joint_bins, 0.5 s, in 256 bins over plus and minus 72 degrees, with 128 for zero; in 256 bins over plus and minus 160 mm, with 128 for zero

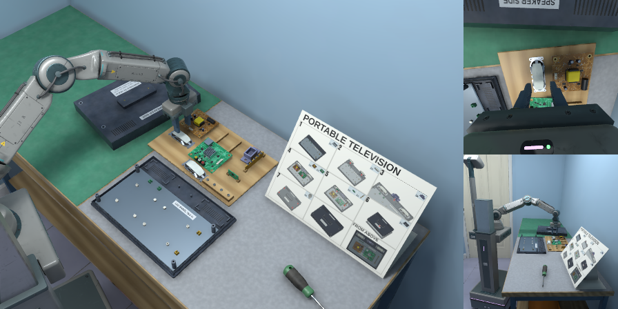R joints 63 61 -40 64 38 67 -117, 149 -650 73, 0 0 -100, 25 -97 0, 38. Torso joints 545. Base. Camera -960 -157 1286, 56 -35 -75, -53 -85 -1

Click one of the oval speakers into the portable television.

127 132 130 132 131 121 125 88 128 128 128 128
